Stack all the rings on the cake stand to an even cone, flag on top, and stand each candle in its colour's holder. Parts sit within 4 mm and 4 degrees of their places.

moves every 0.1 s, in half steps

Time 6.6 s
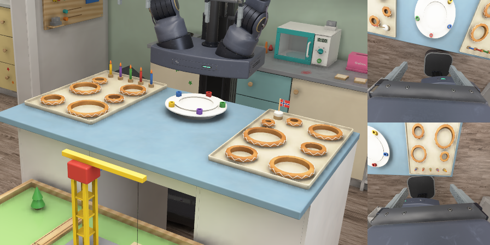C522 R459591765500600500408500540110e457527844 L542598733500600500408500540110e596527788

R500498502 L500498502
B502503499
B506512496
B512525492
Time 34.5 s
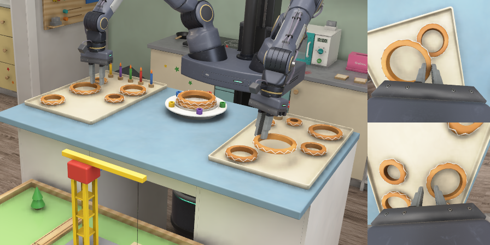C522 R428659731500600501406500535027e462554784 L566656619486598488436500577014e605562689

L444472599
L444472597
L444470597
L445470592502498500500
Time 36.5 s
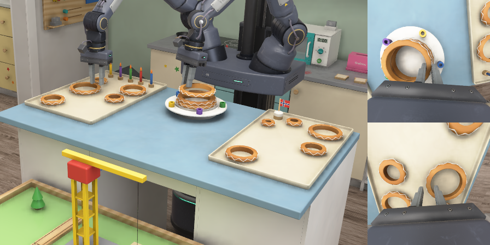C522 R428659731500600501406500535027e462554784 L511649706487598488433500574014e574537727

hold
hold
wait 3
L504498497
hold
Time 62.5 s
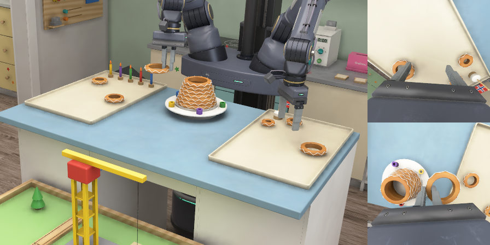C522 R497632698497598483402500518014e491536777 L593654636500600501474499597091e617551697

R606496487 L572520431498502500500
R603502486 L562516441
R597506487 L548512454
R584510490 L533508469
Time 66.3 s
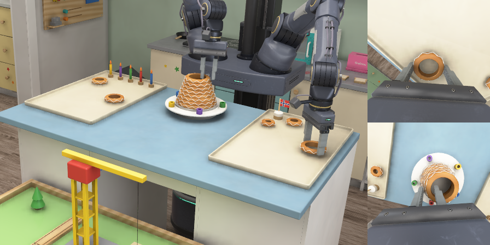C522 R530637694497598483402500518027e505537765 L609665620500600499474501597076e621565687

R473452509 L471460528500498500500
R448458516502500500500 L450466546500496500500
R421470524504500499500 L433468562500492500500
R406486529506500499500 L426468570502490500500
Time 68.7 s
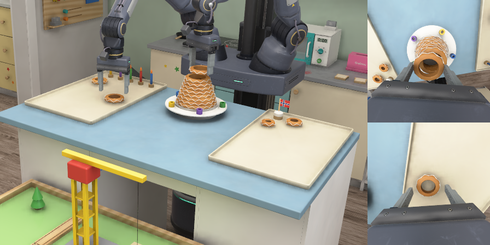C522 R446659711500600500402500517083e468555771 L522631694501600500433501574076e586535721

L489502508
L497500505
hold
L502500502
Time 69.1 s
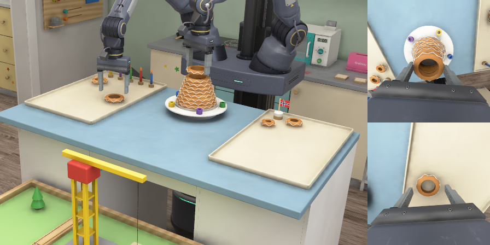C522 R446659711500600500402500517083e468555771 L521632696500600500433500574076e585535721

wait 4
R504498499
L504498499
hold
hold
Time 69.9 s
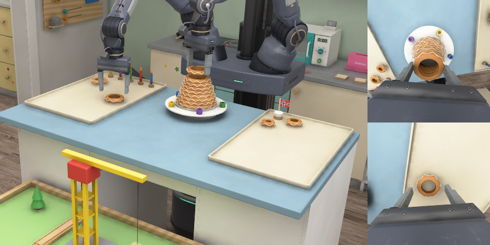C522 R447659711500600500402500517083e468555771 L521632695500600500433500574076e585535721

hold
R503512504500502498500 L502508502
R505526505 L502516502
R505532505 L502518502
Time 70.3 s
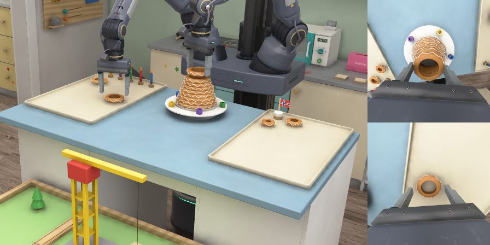C522 R447662711501600500402501518083e468556771 L521633695501600500433500574076e584536721

R502526502 L500514502
R500518502 L502510502
R500510500 L502506502
R502504502 L502502500
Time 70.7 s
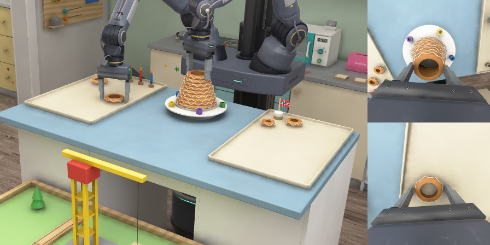C522 R447667711501600500402501518083e467558769 L521636695501600500433500574076e583536720

hold
hold
R502498500500500500482 L502500502500500500514
hold
hold
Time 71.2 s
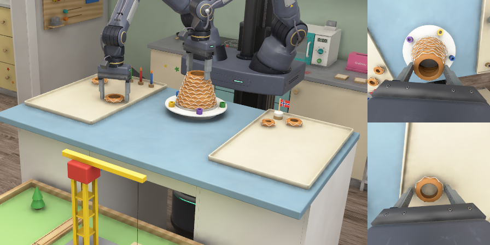C522 R447667711501600500402501518083e467558769 L521636695501600500433501574082e583536720

hold
hold
hold
R500494502 L500494502
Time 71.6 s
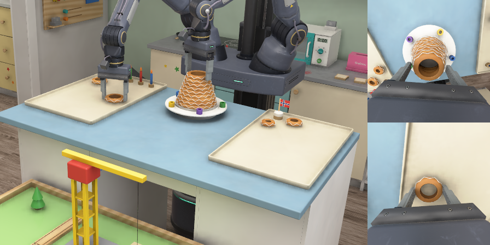C522 R447667711501600500402501518069e467558769 L521636695501600500433501574090e583536720

R500478502500500500494 L500478502
R504462499 L506462501
R520446496 L524452497500496500500
R538438495500498500500 L547454493500494500500
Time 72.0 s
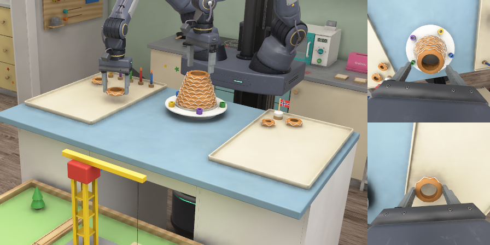C522 R449658711501600500402501518069e469554771 L524628695501600500432501573090e587534722

R561434490e527464513 L577466485500490500500
R580434484500498500500e534464510 L596480479500488500500
R592434482500496502500e540464506 L607496473500484500500
R592440482500496500500 L604508471500484500476
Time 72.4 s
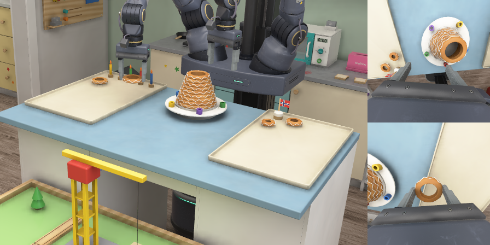C522 R466645708500600500401500516069e476546774 L544626690500600500425500566090e601530725

R592440482500496500500 L600520470500482500500
R594438480502496500500 L600528470500482500500
R592440480500496500500 L596534469500482500500
R596442479500496498500 L595538467500482500500
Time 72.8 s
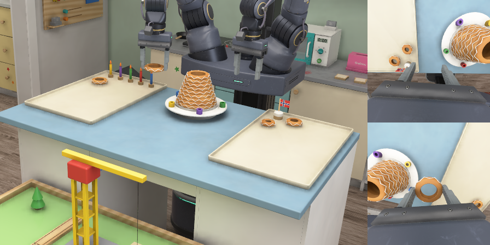C522 R485632703500600500401500513069e484540774 L564632683500600500417500556066e612529727

R596448481 L592542470498482498500
R600452478500496500500 L594546469498482498500
R604466478500496500500 L592550472500482500500
R604482478 L591552474500482500500
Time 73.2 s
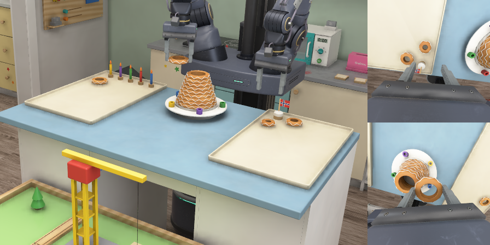C522 R507624698500600500401500511069e493538772 L584642677500600500410500544066e616530725

R590502482500498500500 L587554477500484500500
R571516488 L584554481500486500500
R546522493 L573550488500488498500
R528520497 L558546493498492498500
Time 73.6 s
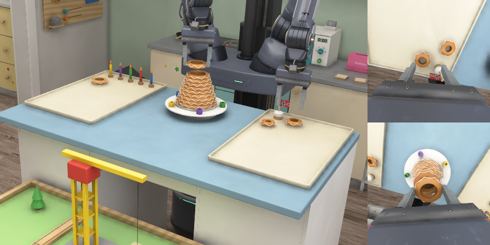C522 R520627695500600500401500510069e499539766 L600654673500600500406500535066e618533719

R512514500 L536536497
R502506502 L518526500
R498502502 L507516503500500500500
L500506502
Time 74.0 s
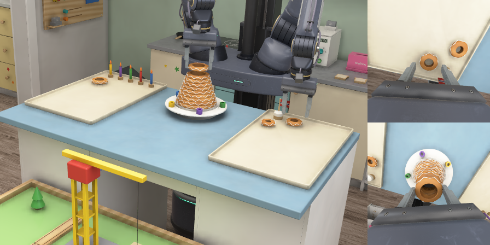C522 R521629695500600500400500510069e500540764 L604659673500600500406500535066e619536715

hold
hold
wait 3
R497498505 L498498502
L496498503
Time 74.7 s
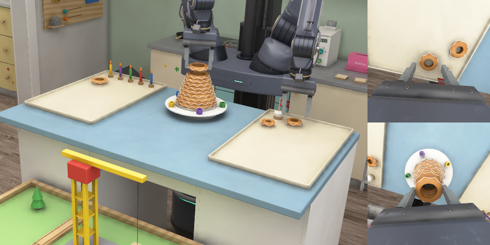C522 R521629695500600500400500510069e500539765 L604659673500600500406500535066e618536715

hold
hold
hold
R500508502
R500516500
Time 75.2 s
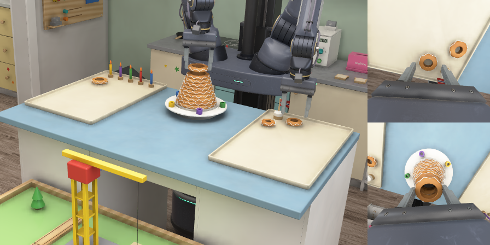C522 R521630695500600500400500510069e500540764 L604659673500600500406500535066e618536715

R498516500
R498514502
R498510502
R500506502500500500513
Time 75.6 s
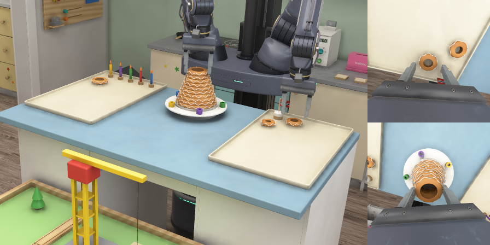C522 R521633695500600500401500510069e499541763 L604659673500600500406500535066e618536715

hold
hold
hold
hold
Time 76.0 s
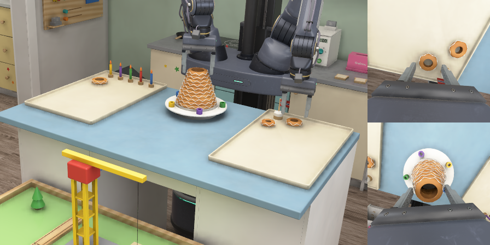C522 R521633695500600500400500510082e500541763 L604659673500600500406500535066e618536715

hold
R499496504
R499480504
R495462505
R477460517
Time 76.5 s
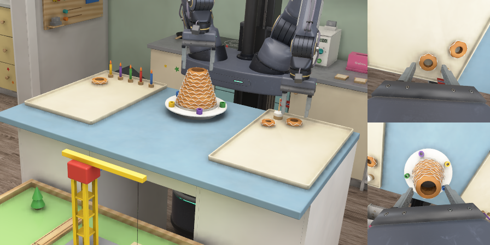C522 R520628696500600500400500510082e499540765 L604659673500600500406500535066e618536715

R454472534500498500500
R428484551
R416492559500498500500
R410498562500498500500
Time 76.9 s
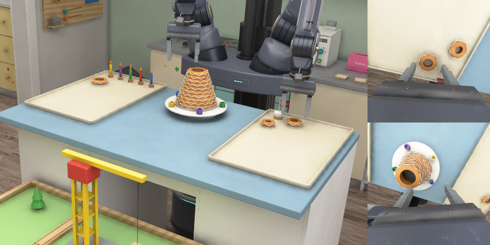C522 R505626706500600500400500509082e493535775 L603659673500600500406500535066e618536715

R409504565500496500493
R411510564
R412516562500498500500
R412522562500498500500
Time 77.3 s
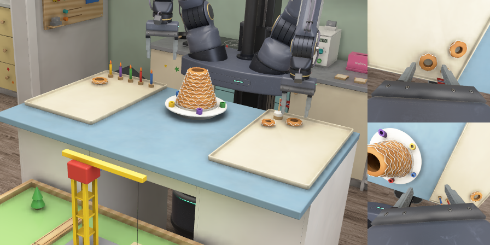C522 R486628719501600500400501507077e487533787 L603659673500600500406500535066e618536715

R412526562500496500500
R418532559
R418538559500498500500
R419540557500498500500
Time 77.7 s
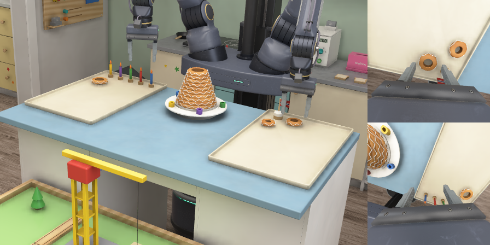C522 R468636731501600500400501504075e482533795 L603659673500600500406500535066e618536715

R418540559500496502500
R416540559
R416538559500498500500
R417538557500498500500
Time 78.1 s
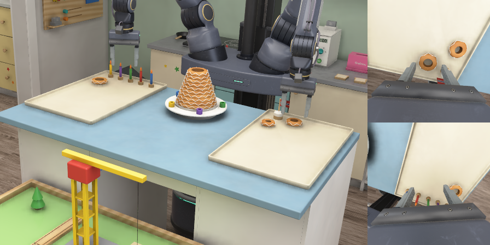C522 R451644743501600500400501502075e477536798 L603659673500600500406500535066e618536715

R415538557
R417538557500498502500
R419538557500498500500
R430538550500498500500
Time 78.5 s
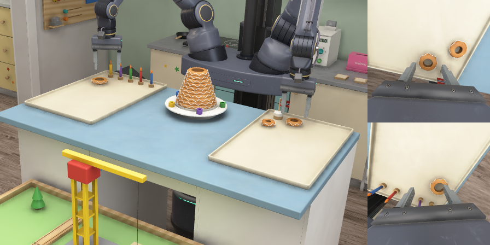C522 R433653754501600500400501501075e470541800 L603659673500600500406500535066e618536715

R445534539
R464528525
R480522514
R491514508
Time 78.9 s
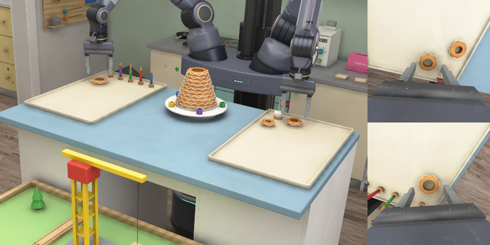C522 R426659759501600500400501500075e465545800 L603659673500600500406500535066e618536715

R499506504
hold
R502500500
hold
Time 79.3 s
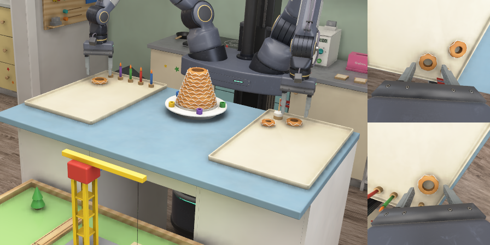C522 R426659759501600500400501500075e464545800 L603659673500600500406500535066e618536715

hold
hold
hold
R502498502
R504498501
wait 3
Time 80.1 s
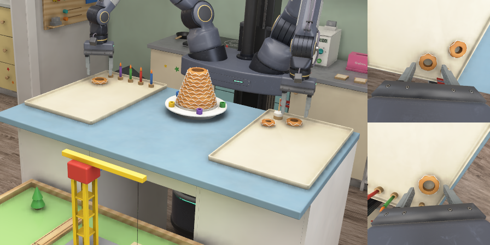C522 R426659759501600500400501500075e464545800 L603659673500600500406500535066e618536715

R500512502
R502526502498500502500
R502532502
R502526502
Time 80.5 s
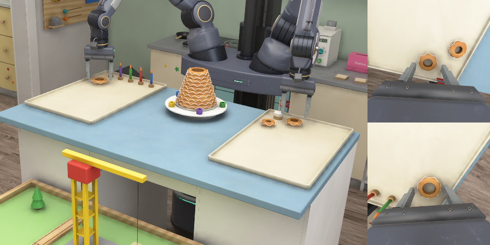C522 R427664759500600499400500500075e463547799 L603659673500600500406500535066e618536715

R500518502
R500510502
R500504500
hold
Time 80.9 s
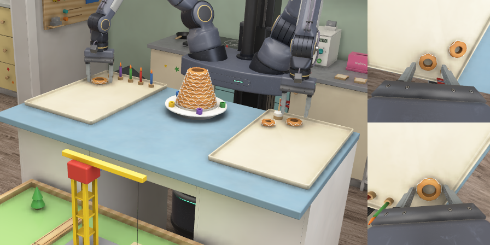C522 R427667759500600499400500500075e462549797 L603659673500600500406500535066e618536715

hold
R500498502500500500482
hold
hold
hold
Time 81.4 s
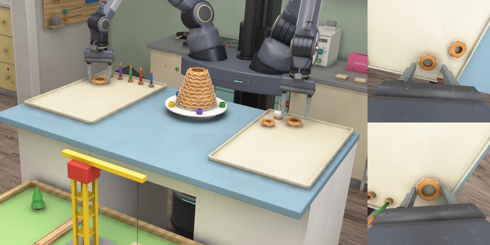C522 R426667759500600500400500500063e462549797 L603659673500600500406500535066e618536715

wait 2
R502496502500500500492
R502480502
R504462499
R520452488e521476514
